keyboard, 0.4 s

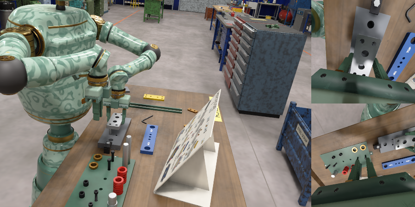R -167 458 863, 1 100 -1, 16 0 99, 19. L -127 589 1078, -1 100 -1, 99 1 -11, 56. Base. Camera 663, 4 42 91, 100 -9 0

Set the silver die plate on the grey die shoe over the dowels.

L> f8 x10
